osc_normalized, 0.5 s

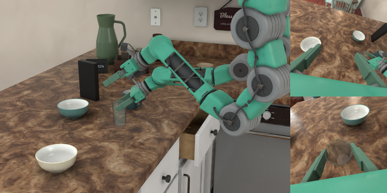R 655 -185 98, 76 30 -57, 37 -93 1, 68. L 538 74 319, 80 -8 -60, -10 -100 0, 104. Base. Camera -146 1435 798, 36 -87 -34, -93 -38 -1

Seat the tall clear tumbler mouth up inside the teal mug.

[0.008, -0.031, 0.188, 0.004, -0.001, -0.028, -0.14, 0.000, 0.000, 0.000, 0.000, 0.000, 0.000, -1.00, 0.000, 0.000, 0.000]
